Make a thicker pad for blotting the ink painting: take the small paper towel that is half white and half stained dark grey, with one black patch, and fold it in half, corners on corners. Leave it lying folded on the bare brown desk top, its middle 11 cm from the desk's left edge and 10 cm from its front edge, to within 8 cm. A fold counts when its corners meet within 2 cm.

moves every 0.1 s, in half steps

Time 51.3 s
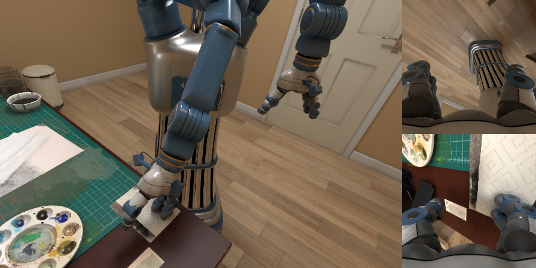C535 R487609322469585458551552568077t500449616i516548617m486549617e516509400 L571569385500600500401500485115t500572616i515429617m485429617e566446422

R513504489e503518503
R529504475
R539504469i499502500m499502500
R544504468i499503500
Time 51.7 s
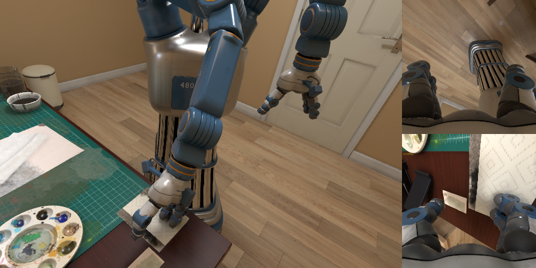C535 R494610317469586459551552569076t500449616i516547617m486548617e516515400 L571569385500600500401500485115t500572616i515429617m485429617e566446422

R544504466
R542502466i499504500m498503501
R536502474
R521504485
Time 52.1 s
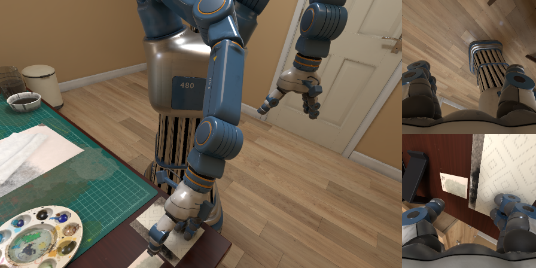C535 R502609311469586459551552569077t500449616i516549617m485548618e514522399 L571569385500600500401500485115t500572616i515429617m485429617e566446422

R510496492i499504500m498504500
R503482497
R501478498i499502500
Ri500499500m500500499
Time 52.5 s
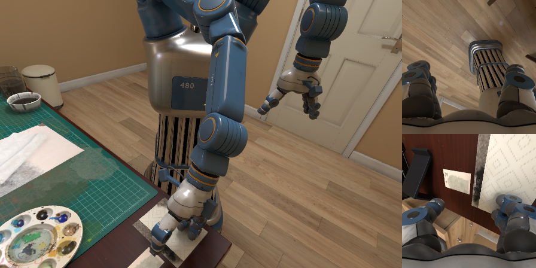C535 R503606310469585458551552568080t500449616i515552617m484551618e514521399 L571569385500600500401500485115t500572616i515429617m485429617e566446422

R499496502m501498500
hold
Rm501499500
R498480506
R497448518
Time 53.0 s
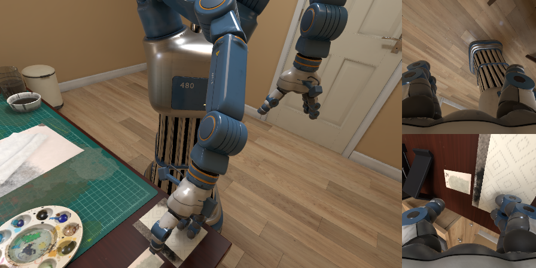C535 R503605311469585458551552568078t500449616i515551617m485550617e515518400 L571569385500600500401500485115t500572616i515429617m485429617e566446422

R498426532e540424529
R496422548i500499500e543414542
R492430562
R490442568
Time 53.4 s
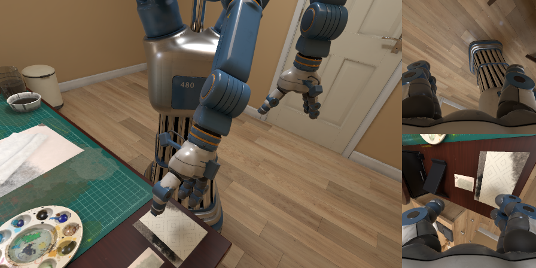C535 R502588321469585458551552568078t500449616i515550617m485550617e523499408 L571568385500600500401500485115t500572616i515429617m485429617e566446422

R492464556
R497484528
hold
hold
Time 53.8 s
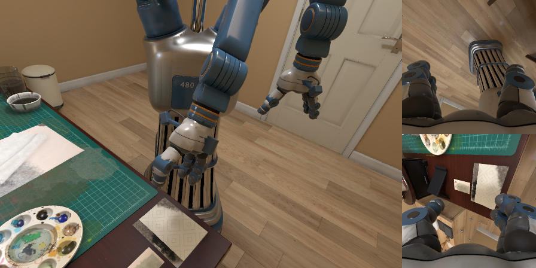C535 R501584328469585458551552568078t500449616i515550617m485550617e526491413 L571569385500600500401500485115t500572616i515429617m485429617e566446421

hold
hold
hold
hold
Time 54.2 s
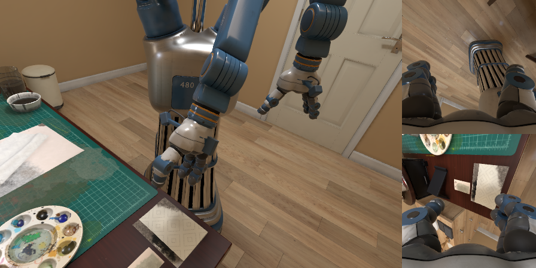C535 R501584328469585458551552568078t500449616i515550617m485550617e526492413 L571569385500600500401500485115t500572616i515429617m485429617e566446422

hold
hold
hold
hold
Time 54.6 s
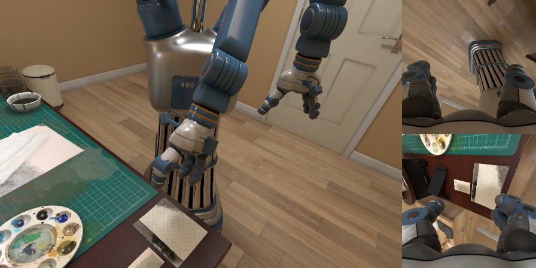C535 R501584328469585458551552568078t500449616i515550617m485550617e526492413 L571569385500600500401500485115t500572616i515429617m485429617e566446422

hold
hold
hold
hold
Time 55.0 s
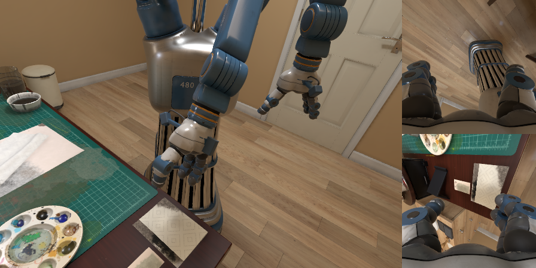C535 R501584328469585458551552568078t500449616i515550617m485550617e526492413 L571569385500600500401500485115t500572616i515429617m485429617e566446422

done
